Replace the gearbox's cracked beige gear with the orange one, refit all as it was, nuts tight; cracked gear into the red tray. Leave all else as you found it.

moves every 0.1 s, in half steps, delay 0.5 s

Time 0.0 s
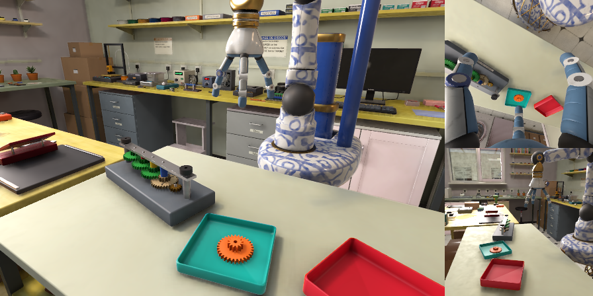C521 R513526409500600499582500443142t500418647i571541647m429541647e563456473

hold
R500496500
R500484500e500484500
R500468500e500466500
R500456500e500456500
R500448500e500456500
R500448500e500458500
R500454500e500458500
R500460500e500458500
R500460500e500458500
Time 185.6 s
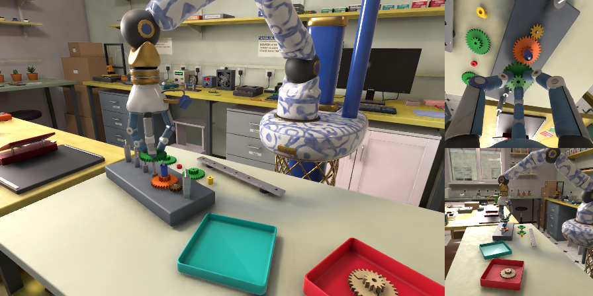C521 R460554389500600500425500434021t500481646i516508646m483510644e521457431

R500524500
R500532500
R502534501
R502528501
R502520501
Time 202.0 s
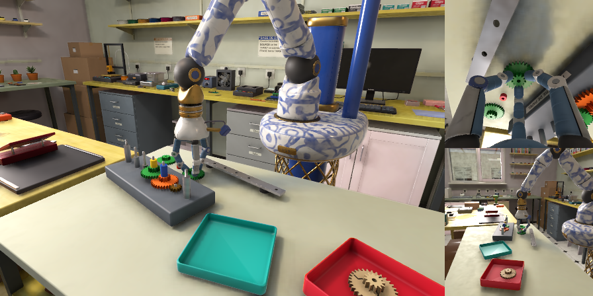C521 R481577410500600500433500425022t500481646i517509646m484509646e524451437

R497436498
R491416496500502500500
R481408492
R466414483500502500500
R445432471
R426454464501504498500
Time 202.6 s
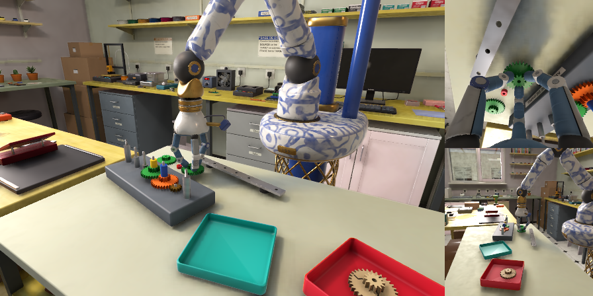C521 R480571410500600500433500425020t500482646i516509646m484509646e526449438

R413482458
R415502459500502500500
R427512465499502502500
R447516475
R474516485
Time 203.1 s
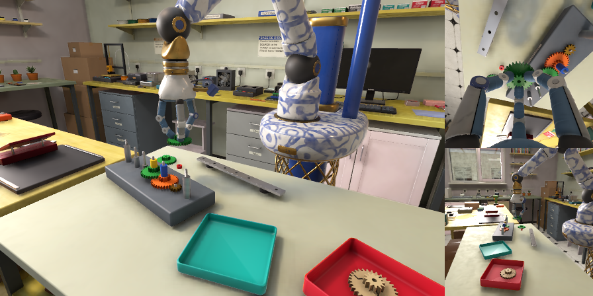C521 R471550405500600499432500427020t500482646i516509646m484509646e531444443

R493512496
R500506500
hold
hold
hold
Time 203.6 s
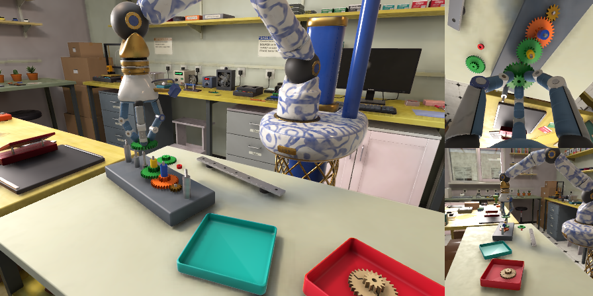C521 R453551397501600500431501428020t500482646i516509646m484509646e517457435

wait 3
R502504501500506500500
R503508502500510500500
R503510502
R500508500
R500508500
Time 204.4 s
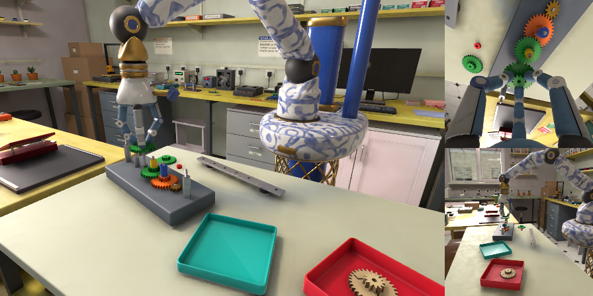C521 R452552396500600500431500428020t500482646i516509646m484509646e517458435

R500506500
hold
hold
hold
R500514500t500510496i486493493m512491493
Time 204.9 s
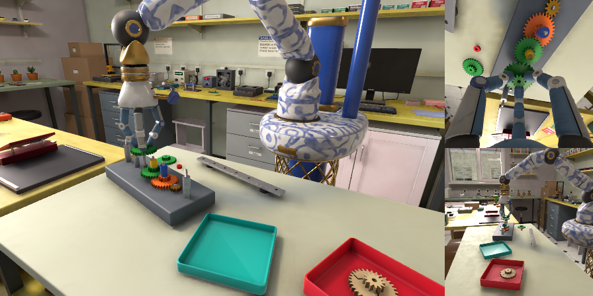C521 R453554397500600500427500431020t500482646i516509646m484509646e517458434

R500526500
R500530500
R502526501
R502520501
R502516501
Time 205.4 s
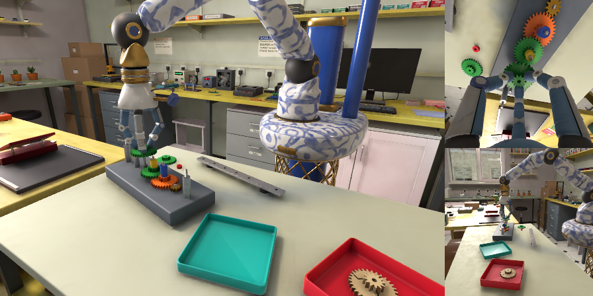C521 R453555397500600499428500431020t500482646i516509646m484509646e516459434

hold
hold
Ri488492493m513493493
hold
Rt500507497i491494495m510494495
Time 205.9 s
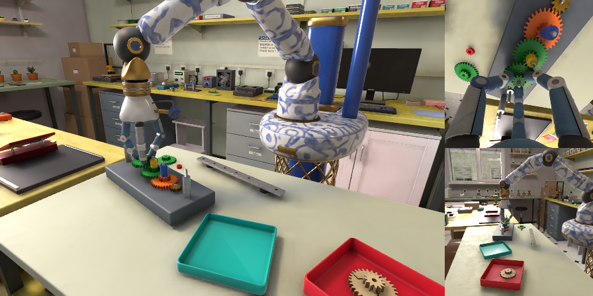C521 R453562396500600500428500431020t500482646i515510646m484509646e515461433

Rt500502499i497498499m503498499
R500498500t500499500i500501500m499500500
Rt500499500i501501500m499500500
Rt500498500i501501500m498500500
Rt500498500i502501500m498501500
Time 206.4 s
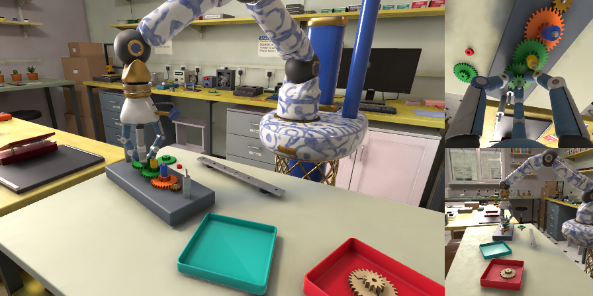C521 R453563397500600500428500431021t500482646i516510646m484510646e514461433

Rt500496500i503502500m496502500
Rt500496500i503501500m497502500
hold
Rt500498500i502500500
R500498500
R500484500
R499466502
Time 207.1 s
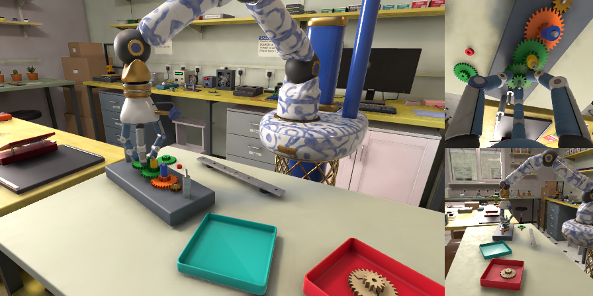C521 R453563396500600500428500431028t500479647i518512646m480511647e514461433

R501450503
R506446509
R525460538
R545480570503498499500
R556500586
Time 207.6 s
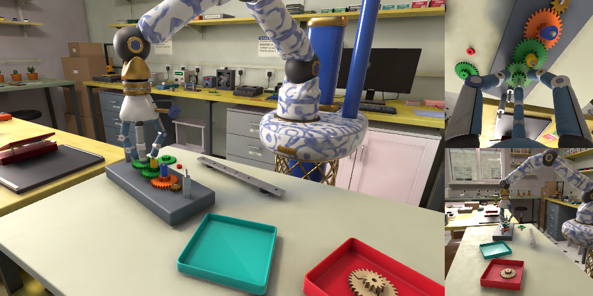C521 R453560396500600500428500431033t500475647i521513646m478512647e515461433

R556522586500496500500
R546554573
R534578551501498498500
R519586526501498498500
R508578513501498498500
